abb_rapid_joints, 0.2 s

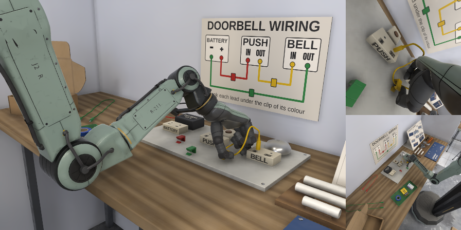R joints 4 8 109 -29 -81 -4, 593 -149 17, -12 -45 -88, 97 -25 0, 12, tips 22 35 129, 23 81 130, 8 52 90, -13 48 80. Torso joints 641. Camera -110 -547 377, 71 65 -29, 67 -74 0
MoveAbsJ [4.2,8.3,108.6,-28.8,-81.3,-4.0], vmax, fine, tool0;
g_MoveTo 12.5;
Set_thumb [22.1,35.2,128.5];
Set_index [22.8,81.3,130.4];
Set_middle [8.1,52.1,89.8];
Set_ring [-13.3,48.4,79.8];
Set_torso [640.8];

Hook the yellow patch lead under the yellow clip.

MoveAbsJ [2.6,9.0,111.6,-29.5,-85.2,-4.6], vmax, fine, tool0;
g_MoveTo 2.7;
Set_thumb [22.6,40.8,127.0];
Set_index [23.9,74.0,128.8];
Set_middle [8.1,51.1,85.8];
Set_ring [-13.3,48.5,75.8];
